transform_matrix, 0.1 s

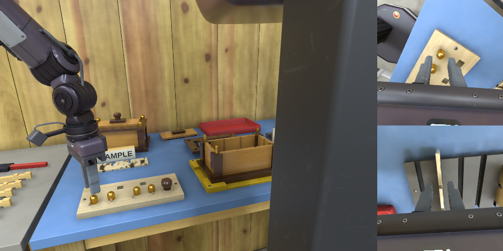R 563 -324 81, 0 0 -100, -98 -19 0, 25. L 211 373 64, 0 -1 -100, 80 61 0, 27. Base. Camera -297 173 351, 95 -6 -29, -8 -100 -4
right matrix: 0.186 -0.983 0.002 0.563 -0.983 -0.186 0.002 -0.324 -0.001 -0.002 -1.000 0.081; gripper: 0.025
left matrix: -0.605 0.796 0.001 0.211 0.796 0.605 -0.006 0.373 -0.006 -0.003 -1.000 0.064; gripper: 0.027
base: 0.000 0.000 0.000

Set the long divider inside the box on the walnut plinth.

right matrix: 0.186 -0.983 0.003 0.563 -0.983 -0.186 0.001 -0.324 -0.001 -0.003 -1.000 0.054
left matrix: -0.605 0.796 0.001 0.211 0.796 0.605 -0.007 0.373 -0.006 -0.004 -1.000 0.064
